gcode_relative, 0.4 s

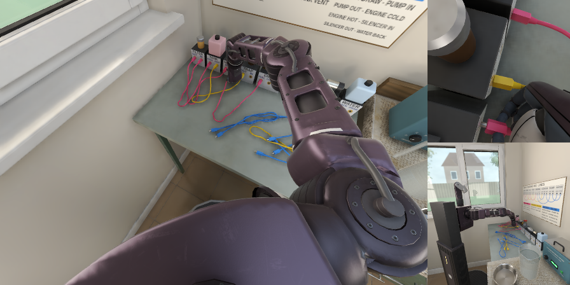R 682 -306 28, 77 10 -63, -58 -30 -75, 1, tips 12 29 90, 16 48 91, 6 38 52, -8 37 47, -18 35 43. Base. Head -19 62. Camera 112 -22 528, 44 -15 -88, -33 -94 0

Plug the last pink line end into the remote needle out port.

G91 G1 X1.8 Y-3.1 Z1.2 A0.5 B0.5 C-0.7 S0.0
